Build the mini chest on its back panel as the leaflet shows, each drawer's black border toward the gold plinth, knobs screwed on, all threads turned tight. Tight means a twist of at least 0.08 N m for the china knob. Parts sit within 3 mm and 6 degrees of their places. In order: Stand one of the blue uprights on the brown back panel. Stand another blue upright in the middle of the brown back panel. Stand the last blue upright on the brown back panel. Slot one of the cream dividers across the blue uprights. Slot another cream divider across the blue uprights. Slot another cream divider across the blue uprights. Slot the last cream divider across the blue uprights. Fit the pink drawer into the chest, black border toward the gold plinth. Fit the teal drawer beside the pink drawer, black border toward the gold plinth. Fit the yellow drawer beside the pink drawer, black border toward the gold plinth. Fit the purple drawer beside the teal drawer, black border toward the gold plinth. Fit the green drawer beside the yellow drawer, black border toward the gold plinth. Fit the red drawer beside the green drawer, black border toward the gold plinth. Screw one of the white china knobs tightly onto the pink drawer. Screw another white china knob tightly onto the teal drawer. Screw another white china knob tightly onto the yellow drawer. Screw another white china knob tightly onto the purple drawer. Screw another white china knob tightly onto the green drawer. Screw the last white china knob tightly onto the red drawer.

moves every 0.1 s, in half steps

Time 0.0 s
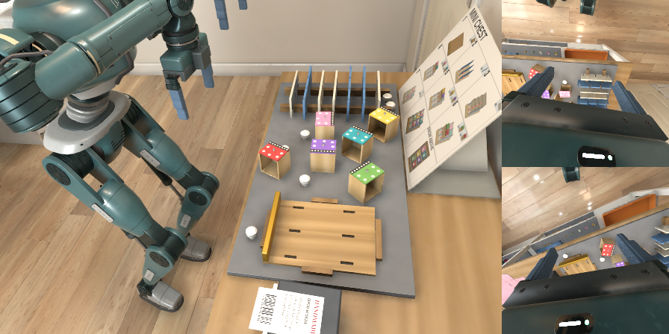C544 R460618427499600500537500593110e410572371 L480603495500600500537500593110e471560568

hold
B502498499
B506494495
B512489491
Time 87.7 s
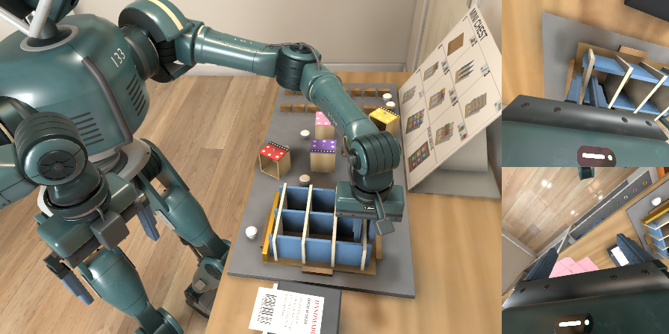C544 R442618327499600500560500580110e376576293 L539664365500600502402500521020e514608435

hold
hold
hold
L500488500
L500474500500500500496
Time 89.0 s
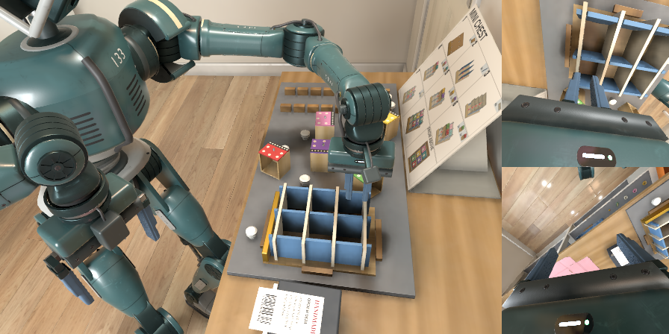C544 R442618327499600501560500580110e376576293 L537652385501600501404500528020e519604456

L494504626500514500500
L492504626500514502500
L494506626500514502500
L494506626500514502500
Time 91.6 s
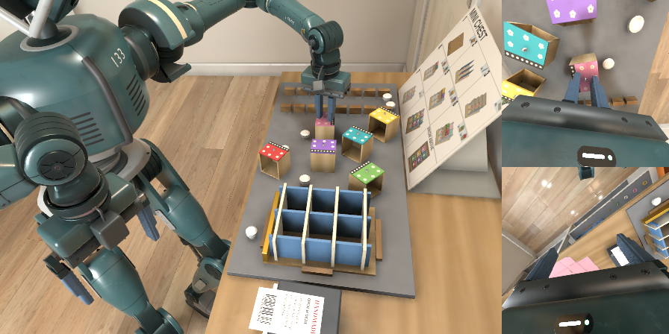C544 R442618327499600500560500580110e376576293 L532659459500600500416500554020e491594520

L500500500500500500480
hold
hold
hold
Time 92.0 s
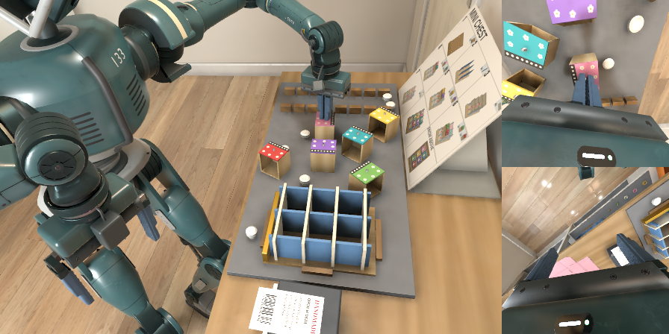C544 R442618327499600500560500580110e376576293 L532659459500600500416500553003e491594520

hold
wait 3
L500490500
L500474500
L500444500
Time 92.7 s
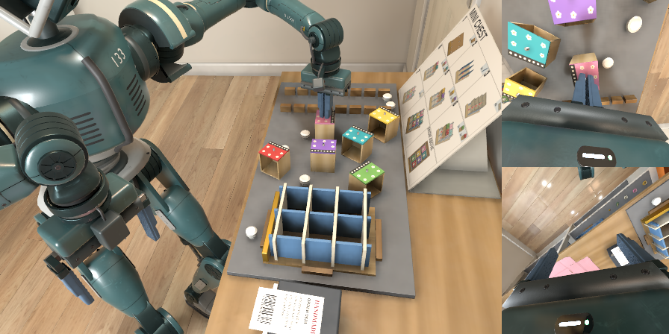C544 R442618327499600500560500580110e376576293 L532658458500600500416500553003e491593520

L500418500
L500408500
L500416500500498502500
L499444492500490502500
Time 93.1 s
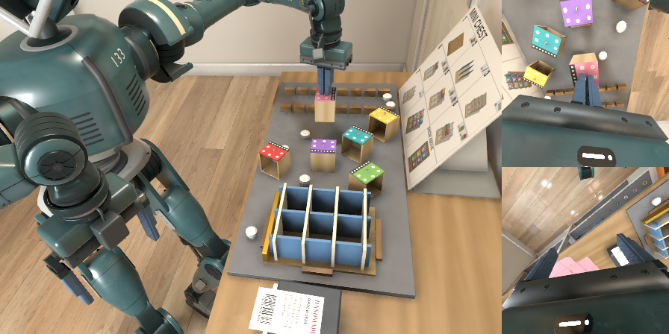C544 R442618327499600500560500580110e376576293 L532640458501600500415500553003e491592520

L499474478500476502500
L500492456500450502500
L502498435498426502500
Re500502500 L502500419496410502500e548512450
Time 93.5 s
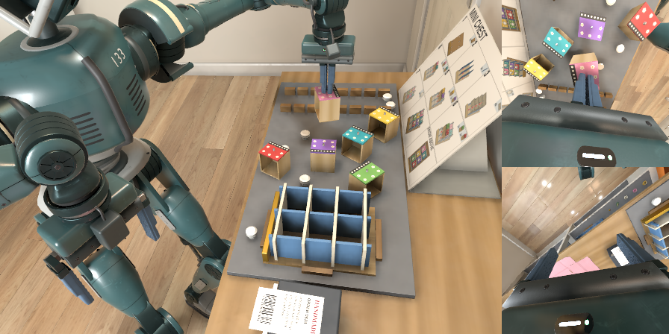C544 R442618327499600500560500580110e376576293 L532635452499600500404499528003e498595514

L501500413496400502500e549508443
L501500411498398500500
L501500411498398500500
L501500413496398499500
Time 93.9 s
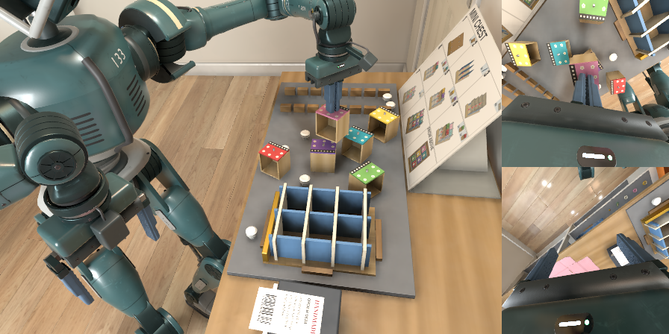C544 R442618327499600500560500580110e376576293 L533635430500600497415499447003e508597500

L501500413496396499500
L503500413498396498500
L503498413498396498500
L501500413498396498500
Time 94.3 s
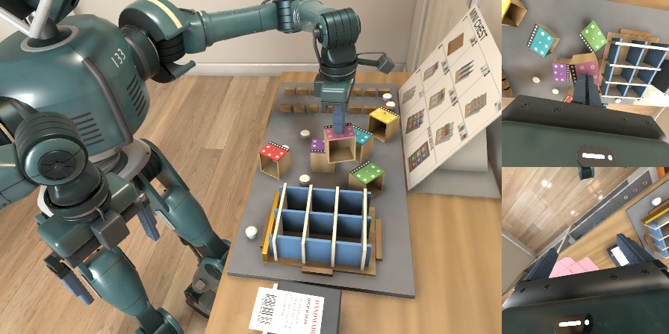C544 R442618327499600500560500580110e376576293 L533635411505600497477499403003e516599483

L501500415498398498500e521496413
L501502415499398496500e517490407
L501502415499398496500e511482408
L500506423500408498500e504484419
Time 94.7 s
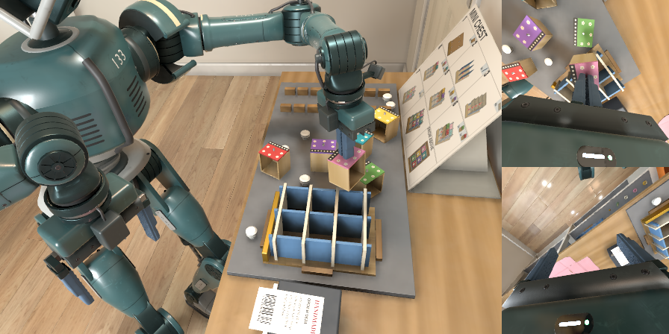C544 R442618327499600500560500580110e376576293 L534635395508600501542498409003e520597463

L500508437500422498500e499492430
L501512460500448498500e498500452
L501514478500472498500
L501510492500488500500
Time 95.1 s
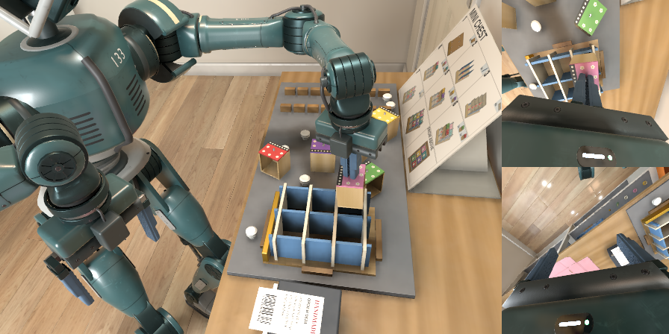C544 R442618327499600500560500580110e376576293 L534638383508600506581497442003e519596452

L500508498
L498508500
hold
hold
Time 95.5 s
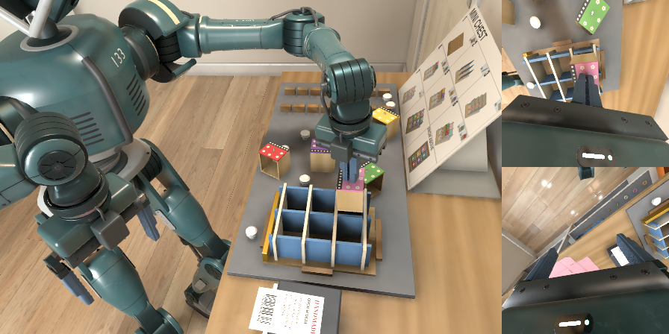C544 R442618327499600500560500580110e376576293 L534639382507600506582497443003e519597451

hold
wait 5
L502502500500498500500
L502504500500494500500
L500506500500494500500
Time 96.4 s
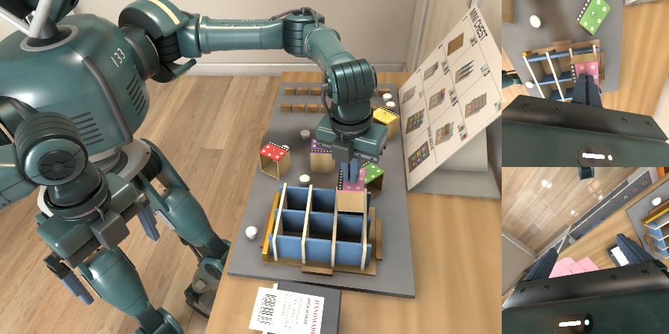C544 R442618327499600500560500580110e376576293 L534640382507600506584497445003e519597451

L500506500500496500500
L500506500
L500504500500498500500
L498506498
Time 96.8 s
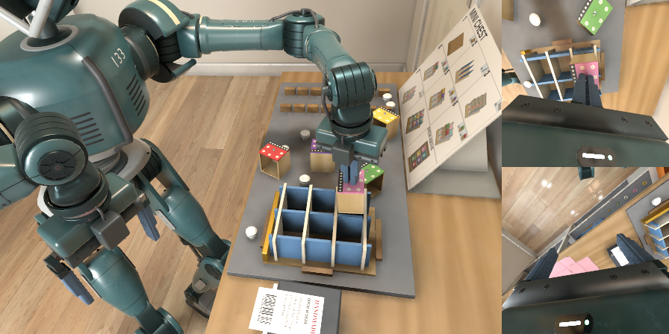C544 R442618327499600500560500580110e376576293 L534641382507600506585497447003e519598451

L496506499
L498508498
L500508500
L502508502497500504500
